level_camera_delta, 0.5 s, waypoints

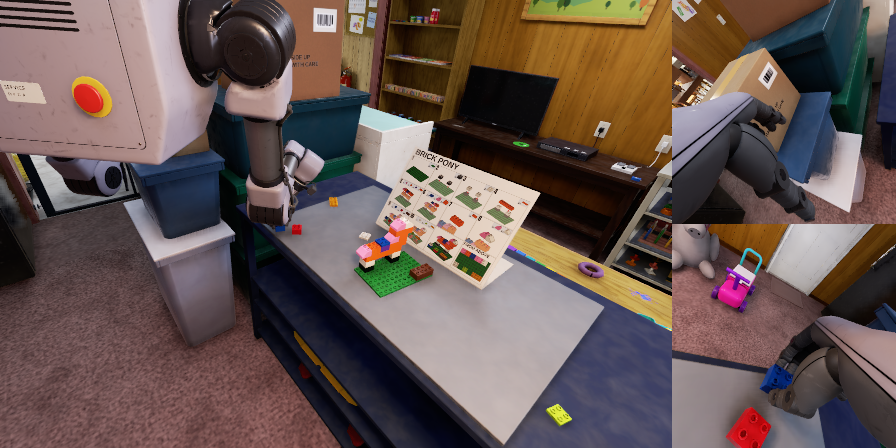R -155 591 920, 0 100 0, -96 0 -27, 25, tips 14 26 124, 22 66 126, 5 66 125, -12 42 56, -28 39 52. L -575 290 1003, 0 100 0, -8 0 -100, 96, tips 15 12 123, 26 -105 124, 5 -106 125, -16 -106 122, -40 -102 103. Base. Camera 642, 3 53 84, 100 -5 0

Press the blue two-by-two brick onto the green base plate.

R566497399499491500485t505536485i499482494m500482492r500500500l500501499 L500500500500500500500 B500500500
